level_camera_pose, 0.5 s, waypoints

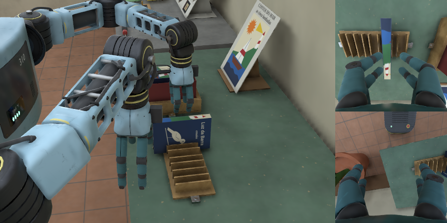R -69 482 571, 0 100 0, 6 0 100, 112, tips 19 -66 131, 19 66 131, -19 66 131, -19 -66 131. L 30 594 953, 0 100 0, -14 0 99, 35, tips 19 25 131, 19 -25 131, -19 -26 131, -19 25 131. Base. Camera 764, -1 55 84, 100 2 0
R483620393500600500506500600112t500500500i500500500m500500500r500500500 L508648488500600500486500599035t500500500i500500500m500500500r500500500 B500500500

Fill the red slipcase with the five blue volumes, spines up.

L508659485500600500486500599035m500501500
